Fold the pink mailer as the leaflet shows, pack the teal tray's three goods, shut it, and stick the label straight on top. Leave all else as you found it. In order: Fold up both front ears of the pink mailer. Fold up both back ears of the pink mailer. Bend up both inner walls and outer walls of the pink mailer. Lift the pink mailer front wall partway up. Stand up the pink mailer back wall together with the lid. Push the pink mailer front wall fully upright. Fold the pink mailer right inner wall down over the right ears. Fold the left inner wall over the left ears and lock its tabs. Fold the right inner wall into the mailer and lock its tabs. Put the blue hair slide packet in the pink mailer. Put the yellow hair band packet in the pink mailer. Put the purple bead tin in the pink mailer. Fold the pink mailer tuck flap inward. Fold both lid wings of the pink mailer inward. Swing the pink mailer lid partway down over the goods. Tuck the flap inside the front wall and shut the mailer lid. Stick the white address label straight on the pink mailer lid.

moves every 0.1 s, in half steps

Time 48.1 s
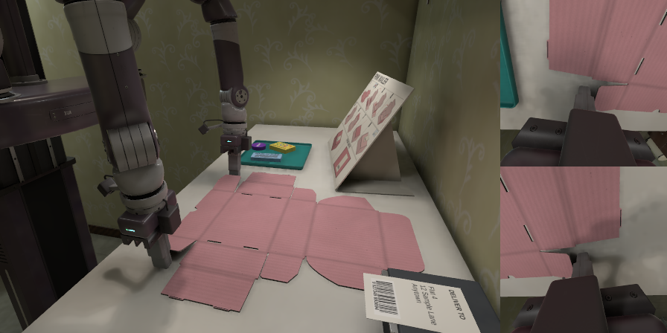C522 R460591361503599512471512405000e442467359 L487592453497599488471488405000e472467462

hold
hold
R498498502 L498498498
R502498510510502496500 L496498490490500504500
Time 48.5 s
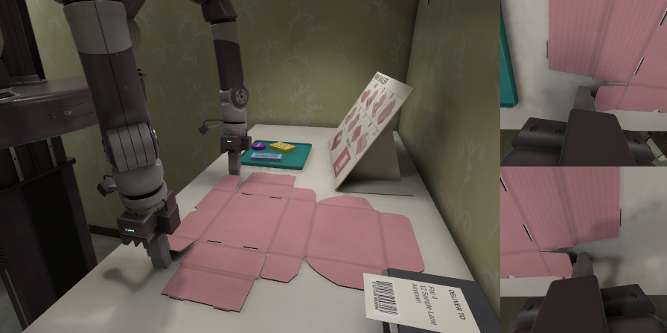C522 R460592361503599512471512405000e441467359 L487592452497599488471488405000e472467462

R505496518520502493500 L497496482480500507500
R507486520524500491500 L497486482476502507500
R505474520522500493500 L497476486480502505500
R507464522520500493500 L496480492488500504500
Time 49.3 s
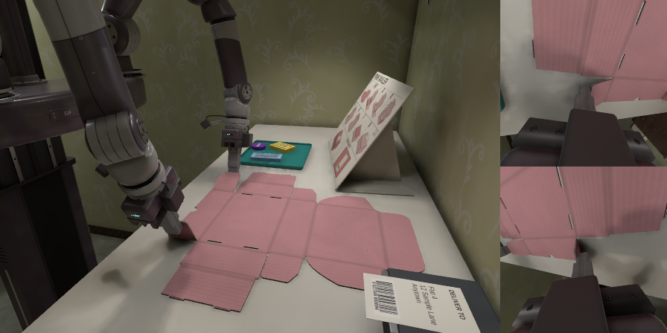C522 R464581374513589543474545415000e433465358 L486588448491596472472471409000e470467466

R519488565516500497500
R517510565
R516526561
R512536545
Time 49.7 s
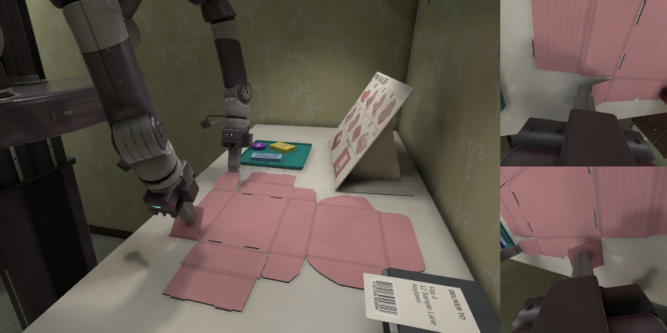C522 R468584388514587547474549417000e435468365 L486588448491596472472471409000e470467466

R507538528
R501532514
R500522504 L498496496498500500500
R498512500 L495482486490500502500
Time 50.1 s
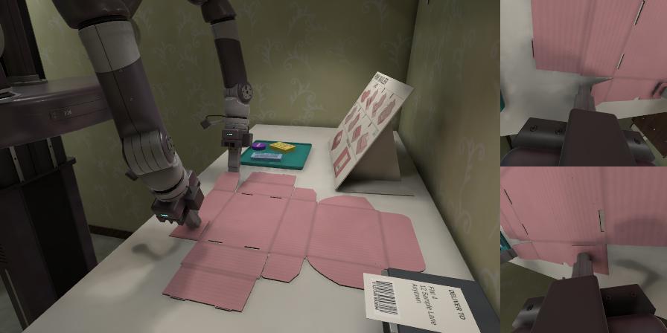C522 R469589391514587548474550417000e437474367 L486588448491595471472469409000e470467466

L489468476482500505500
L486464461480500507500
L484468447478500507500
L480476437480500505500
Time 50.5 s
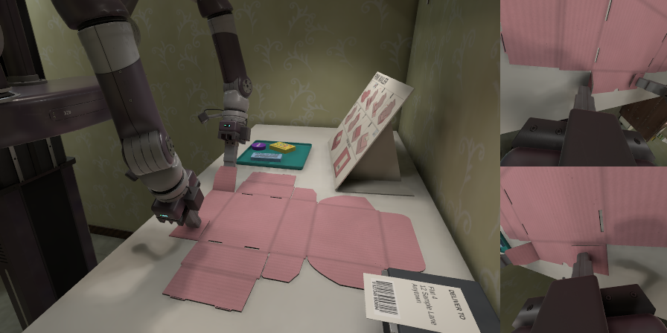C522 R469589391514587548474550417000e437474367 L483581439487589457474455415000e468464466

L479488431484500505500
L479508433
R496502498 L480526441
R496480494492500502500 L484536455
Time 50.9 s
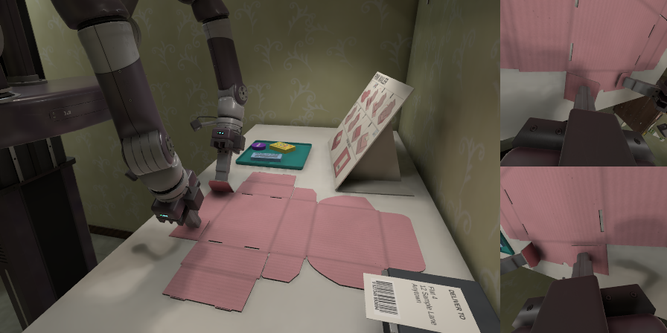C522 R469589391514587548474550417000e437474367 L479583427485587453475451417000e466467459

R493456484484500503500 L489538472
R486444459476500507500 L493530486
R477450435470500509500 L496518496
R471472417468500511500 L500486506506500496500
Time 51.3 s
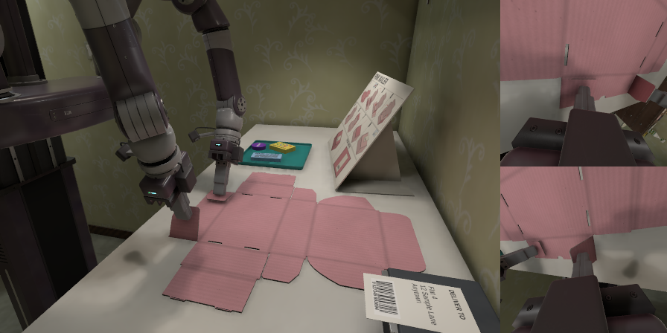C522 R467579383511593534472536411000e435461368 L478589423485587452474450417000e467473456

R475494413470500511500 L503456516516500495500
R507506428476500509500 L512444541524500493500
R542508448484500505500 L519450567528500491500
R560508458488500504500 L527474585532500489500
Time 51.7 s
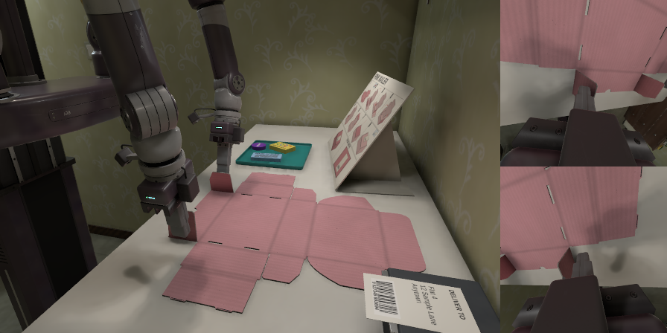C522 R470580367505598517470518406000e441458363 L481579433491594468472467410000e464460457

R564506462490500502500 L533496585532500491500
R564506462490500502500 L558508552524500493500
R564506462490500502500 L587510517518500495500
R564506461490500502500 L602510498516500495500
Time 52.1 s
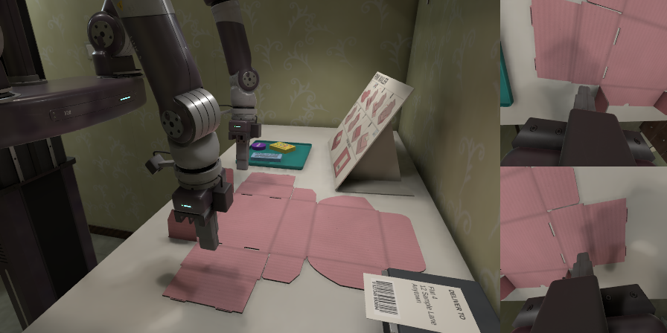C522 R484581359503599511470511405000e449462361 L495580442495599484471483406000e472458457

R564506461490500502500 L604508494514500495500
R562506462492500502500 L602508494512500494500
R559504464492500502500 L602508494512500494500
R559504464490500502500 L604508494512500494500
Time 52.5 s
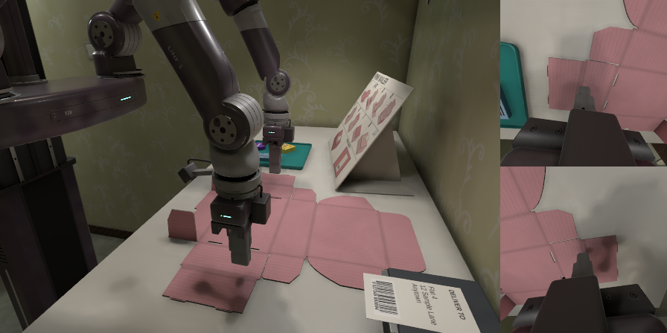C522 R497583351501600505470505405000e454469359 L517582440497600493470493405000e480466454

R559510464490500502500 L600512494512500494500
R547528476 L584530493510500494500
R531544487496500500500 L562546492508500496500
R512544496 L532546495504500496500
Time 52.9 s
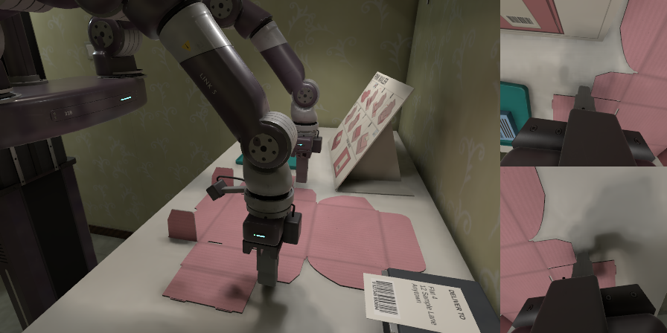C522 R506590346499600501470500405000e459481358 L533590438499600500470499405000e486480451

R502532500 L510532498
R498514502 L500516502
L498506502
hold
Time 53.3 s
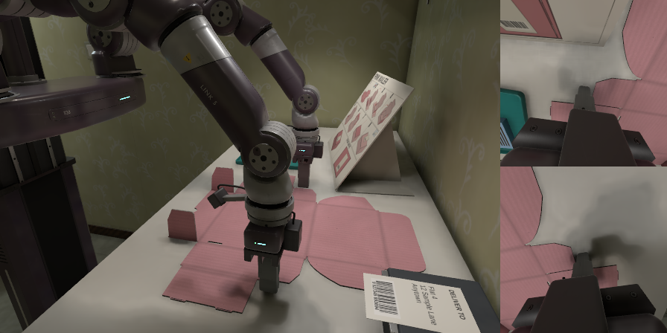C522 R506592346500600500470500405000e459485358 L534592438500600500470500405000e487485451

R496508502
R498508504 L498506500
R506504510500498502500 L496504490500498500500
R511502516 L495502480
R511502516 L495502482
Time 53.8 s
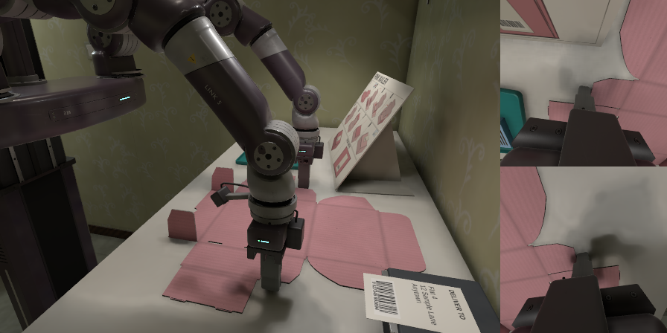C522 R508592347500600499471499404000e460486360 L534592437500600500471500404000e487485450

R504500508 L496498492
R500486508 L496486494
R502470510502498498500 L496468492
R501458516 L493458486
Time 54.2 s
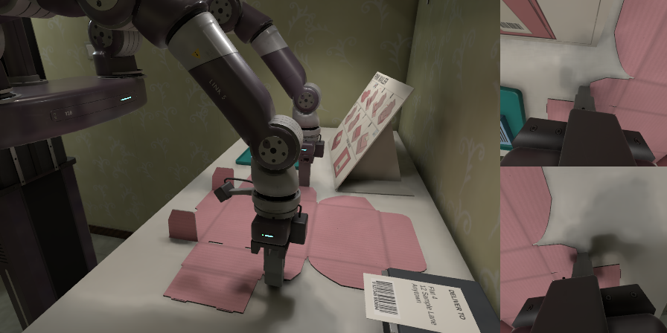C522 R509590348499600499471499404000e460483360 L534590436500600501471501404000e486482449

R501456520 L491456482
R503458528 L489460476
R505466528 L489466474
R498494504508500498500 L496492500494500502500
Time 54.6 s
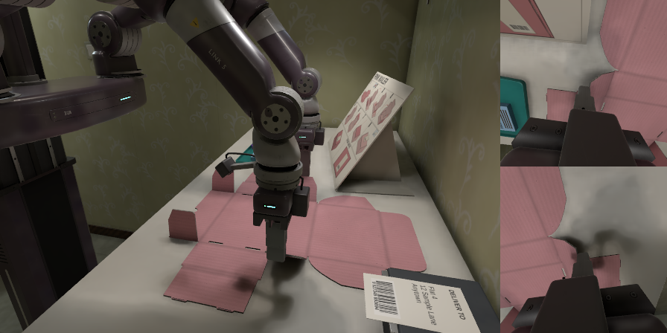C522 R510580352500600499471499404000e459476363 L532581432501600500471501404000e484475447

R489524474514500497500 L505522528488500506500
R487550467516500495500 L509550534484500505500
R491560476516500495500 L507562526484500505500
R492542490510500496500 L499544514488500502500
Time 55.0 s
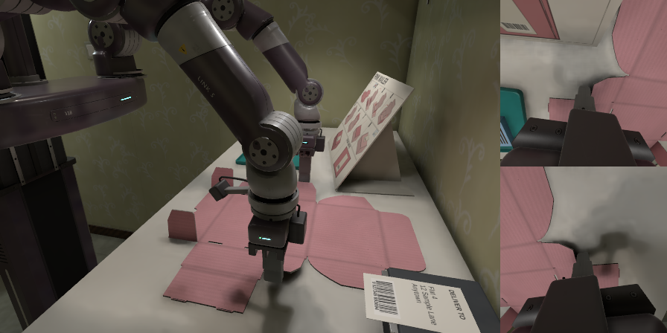C522 R508589347502600510471510405000e458484356 L534590437497600491471490405000e487483453

L498514506494500500500
R496498500
hold
R500498502502500498500 L498500498
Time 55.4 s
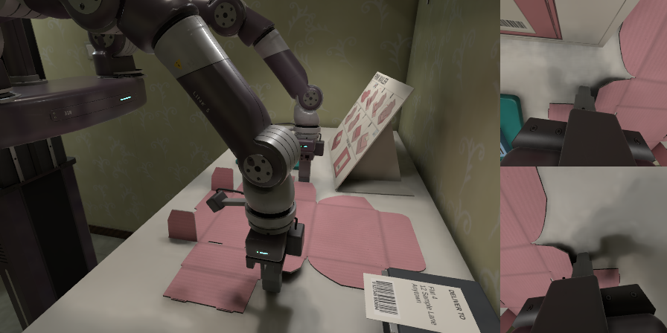C522 R508591346503599511472512405000e458485355 L534591438497599488471488405000e488485455

R504498510512500496500 L494500490490498504500
R505496516522500495500 L489496482480498507500
R505486518522500493500 L489486480476500507500
R505474518520500493500 L493476484480500505500
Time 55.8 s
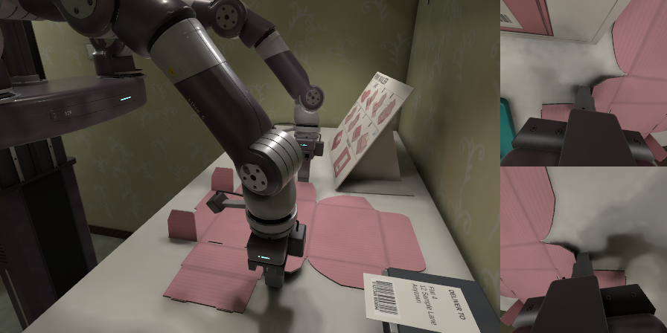C522 R509590349506597523472524407000e458486352 L533591435493597477473476407000e488486457

R505464522520500493500 L496480490488500502500
R507460530522500493500 L496492496
R508462542524500493500
R514466551522500493500
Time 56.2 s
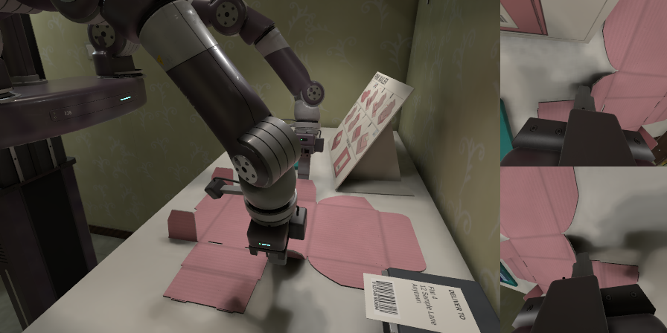C522 R511583355511592538474539412000e456482351 L532588433492596472473471408000e488485458

R516476561520500495500
R517488569516500497500
R517508569
R516526561
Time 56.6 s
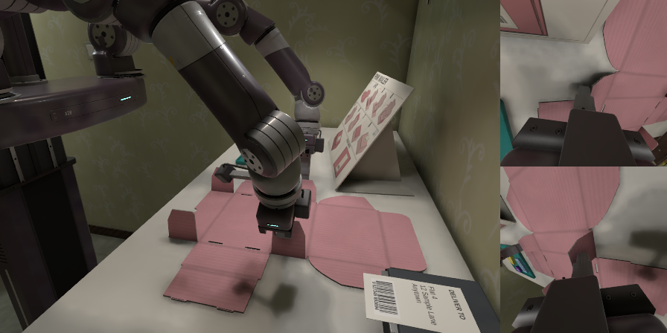C522 R515581369513587547475549417000e458483356 L533588433492596472473471408000e488484458

R510536544
R505538528
R501530514
R498522506 L496494498498500500500
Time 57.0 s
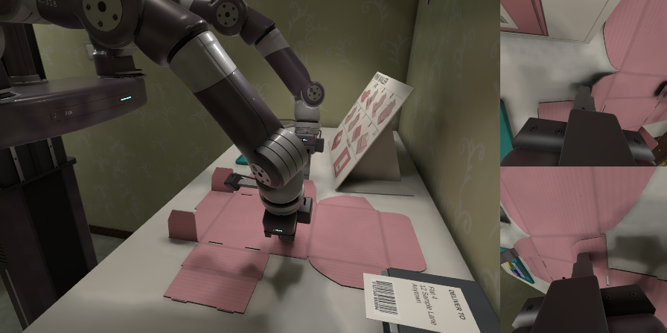C522 R517588376513587548475549417000e460490360 L533588433492596472473471408000e488484458

R498510502500500498500 L492482488490500504500
L489470476482500505500
L488466459480500507500
L486466449478500507500
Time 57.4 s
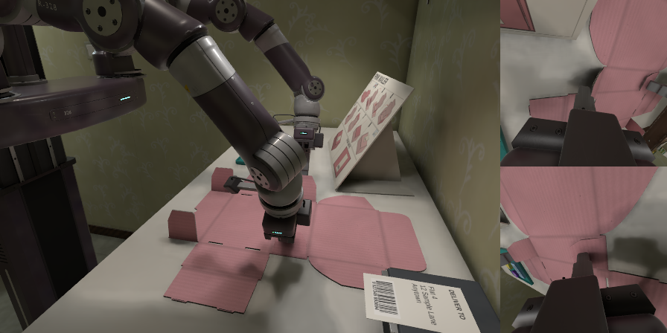C522 R517589376514587548476550417000e460491360 L531583429489592462474461412000e488482458

L482474437480500505500
L479488433484500503500
L479510431
R498502500 L480528439
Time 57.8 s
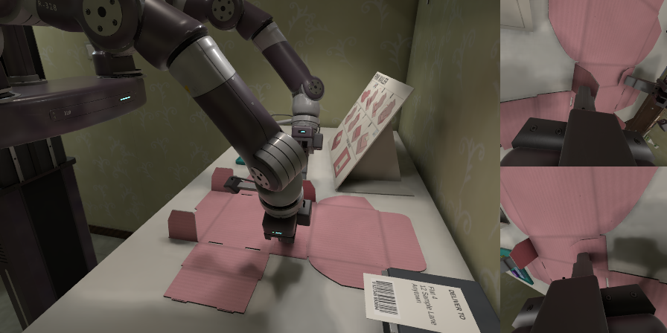C522 R517589376514587548476550417000e460491360 L527581415487587452475451417000e487482454

R496480494494500502500 L486536455
R493456484484500505500 L491536472
R486442459476500507500 L495530486
R477448435472500509500 L494516496500500500500
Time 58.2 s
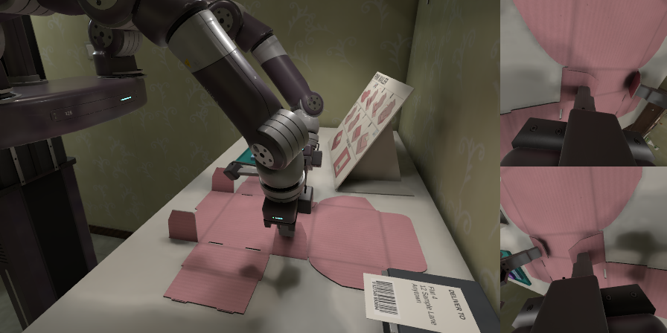C522 R516582372512591539474541412000e459482360 L525589408486587452475450417000e486489449

R471470417468500511500 L498484506506500498500
R470494411468498511500 L499458516516500497500
R457504426476498507500 L510442540524500493500
R446506446484500503500 L517448567528500491500
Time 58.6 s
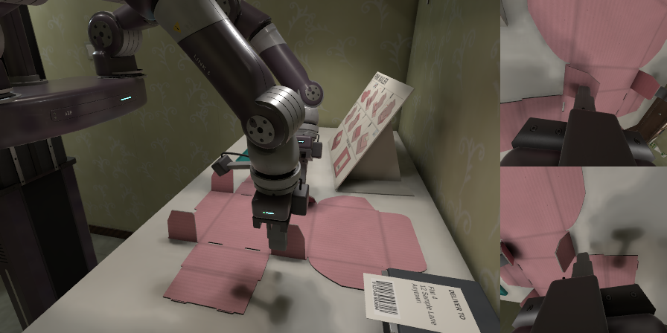C522 R509579355506598520473521406000e457475357 L526582412488591461474459412000e485481449

R440506458488500504500 L523470585532500491500
R439504462488500504500 L520494593532500491500
R441506462488500504500 L498506596526500493500
R440506460488500506500 L474508599520500493500
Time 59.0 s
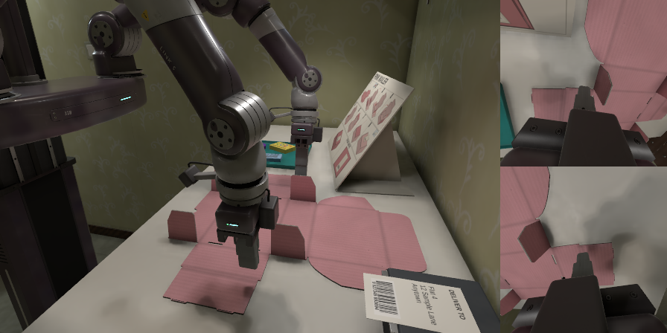C522 R497581347504599512472512405000e453470354 L529580430494598481472480406000e485474453

R440506460490500506500 L460510598518500495500
R440506460490500504500 L456510600518500495500
R439508462488500504500 L458510598516500497500
R443510464488500504500 L458514596516500497500
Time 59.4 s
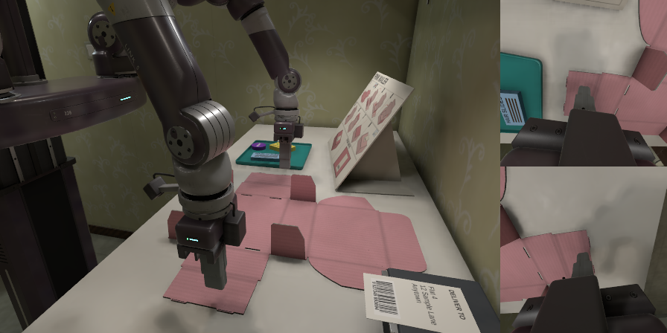C522 R487583339502600505472506404000e449467350 L522582448498600491472491404000e483468461

R459526474 L465532579514500497500
R474544487496500502500 L474548555512500496500
R488544496 L483546529
R496530500 L494532510
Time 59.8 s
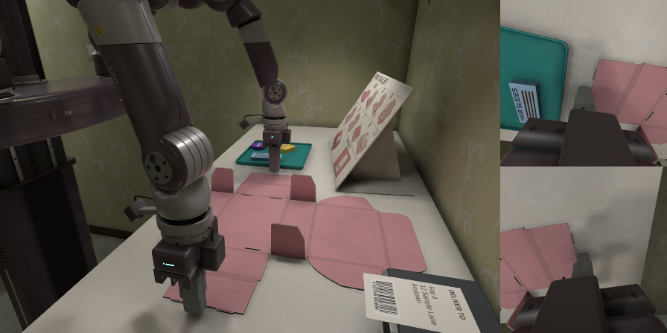C522 R479591334500600501472501404000e449472348 L516591463500600500472500404000e484472465

R498514500498500500500 L496516502
hold
hold
R500504508 L494504492
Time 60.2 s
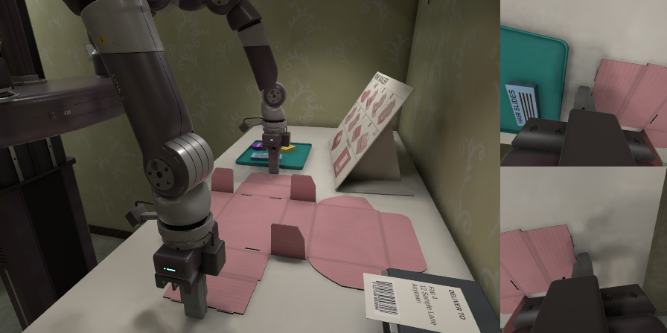C522 R479592334501600500472500404000e450473348 L516592463500600500472500404000e484473465

R501502514 L491502484
hold
R500498508 L496500492
R500486506 L496486494
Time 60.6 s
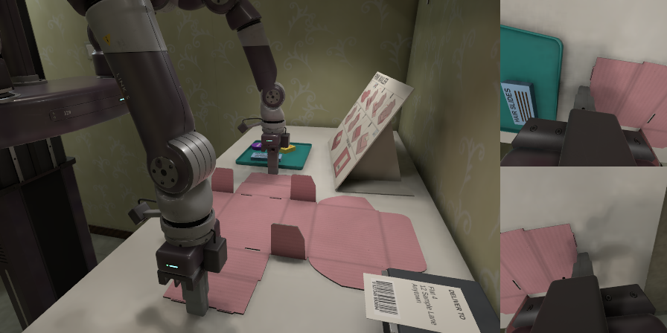C522 R480592335500600499472499404000e450472349 L515592461500600501472501404000e484472464

R502472508 L496472492
R502462512 L494462488
R501462518 L491462486
R501464522e496486508 L491464482e496468490
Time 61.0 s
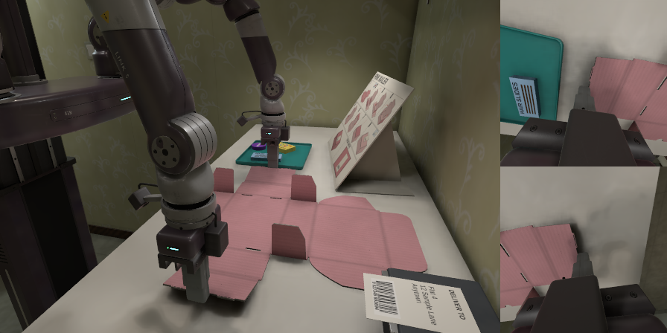C522 R480585337500600499472499404000e449467351 L515586460500600501472501404000e482467463

R503468524 L491468478
R505472528 L491474474
R505480524 L493482478
R496504496508500498500 L500504506492500502500
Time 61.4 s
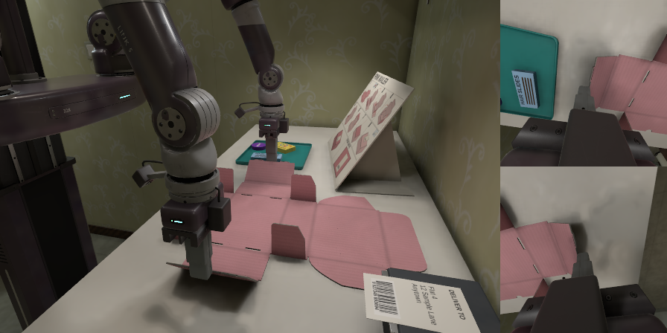C522 R481579340500600499472499404000e448462354 L514580456500600501472501404000e480461460

R487532465514500497500 L509530534486500503500
R487554463518500495500 L510556538484500505500
R491562476518500495500e506558450 L505564526484500505500
R494544488510500494500e505542468 L499544514488500502500
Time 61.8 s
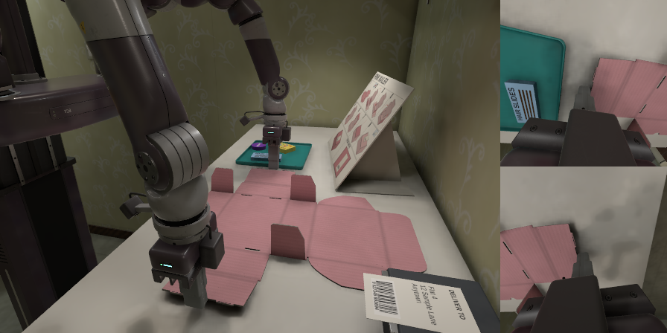C522 R479588335502600509472509404000e448471344 L515588462497600492472492404000e484471469

Re502518490
R496498500500500498500
hold
hold
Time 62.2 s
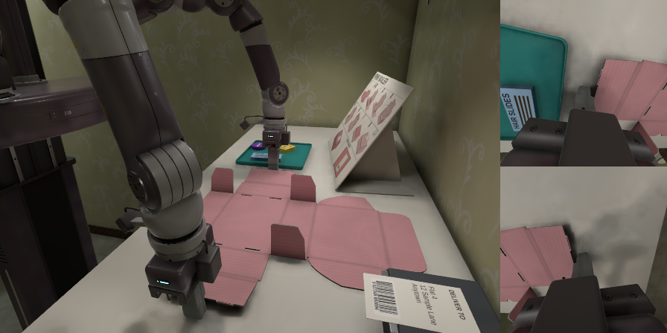C522 R479591334503599512472512405000e448473343 L515592463497599488472488405000e484473470

hold
hold
R502498510510500496500 L496498492490500504500
R505494518522500495500 L495496482478500507500
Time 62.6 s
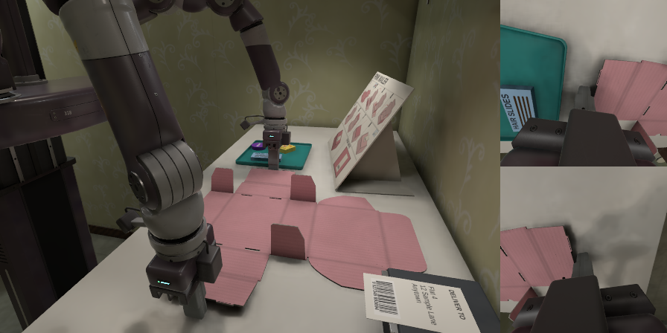C522 R479591335504599514472515405000e447473343 L515592462496599486472485405000e485473470

R507484520524500493500 L495486480476500507500
R505472518520500493500 L495476482480500505500
R505464524522500493500 L494480488
R505462532524500493500
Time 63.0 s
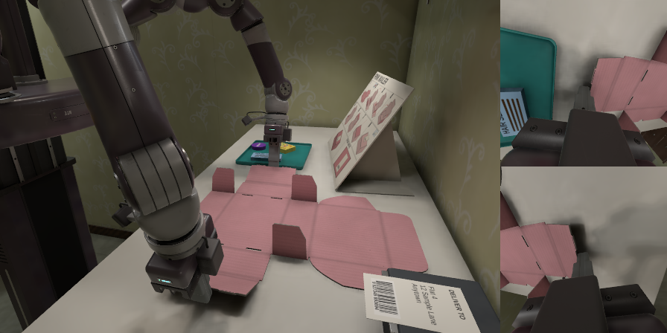C522 R481586338509595530474531409000e445472340 L515588459492596473473472408000e484473473

R508464544524502493500 L494500496
R514468557522502495500
R517476567520500495500
R517488571516500495500
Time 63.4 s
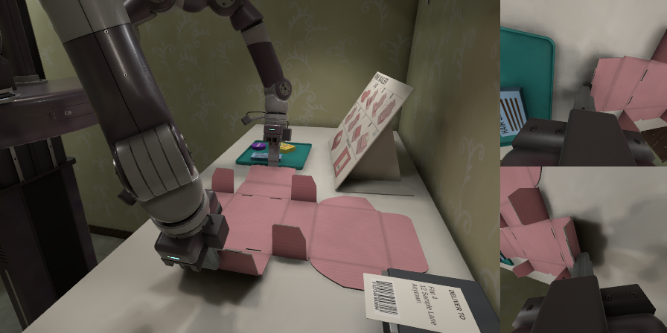C522 R484580349513589544475546415000e445470342 L515588458492596472473471408000e484473473

R515506567
R514520559504500500500
R510528544
R505526526498500500500
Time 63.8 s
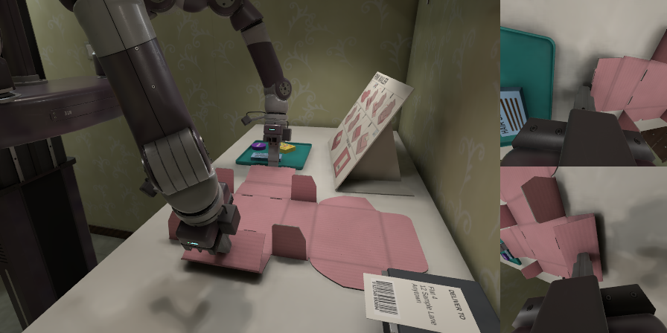C522 R487582360514587548475549417000e448473348 L515588458492596472473471408000e484473473

R494490494486500503500
R486458459474500507500
R477480427466500511500 L496498500
R471528415463500513500
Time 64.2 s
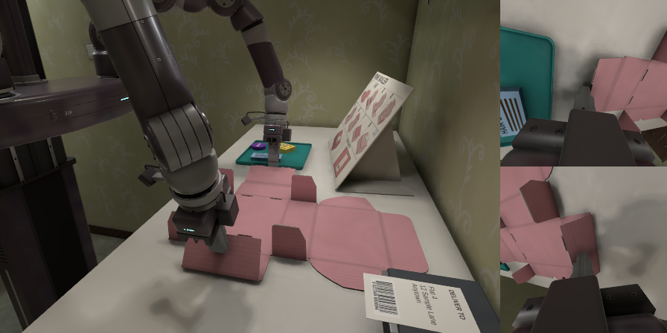C522 R486580357511593536474538411000e447466349 L515588458492596472473471408000e484473473

R480552445461500512500
R495552486462498510500
R502536510464498509500
R504522512470500507500 L498498502498500500500
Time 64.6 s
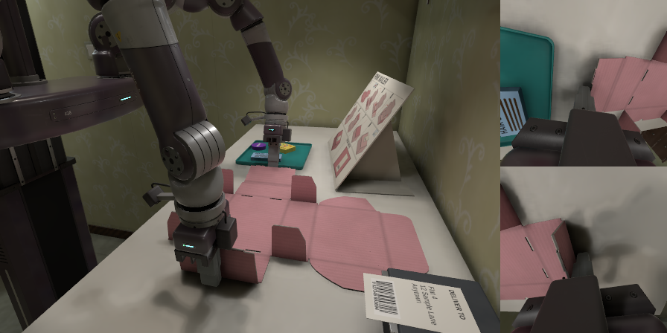C522 R483590348502599511472511405000e452471354 L515588458492596473473471408000e484473473

R503508514482500503500
R503502514 L496496498
R502500508498500500500 L493482486492500504500
L489468472482500505500
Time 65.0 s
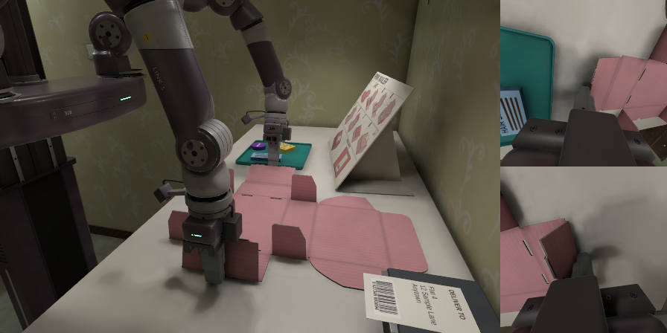C522 R484592351500600500472500404000e455471359 L515588458492595471473470408000e484472474

R500500502 L484464457478500507500
L480468445478500507500
L479476433480500507500
L477488427482500505500
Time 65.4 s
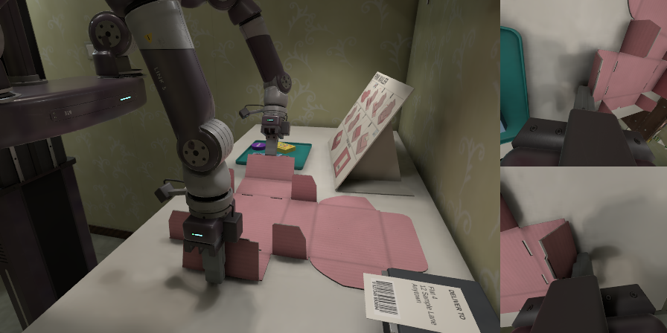C522 R484592352500600500472500404000e455472359 L511580447487589456475454415000e483469472

L479506433
L480520441
L486528455
L491524474502500500500
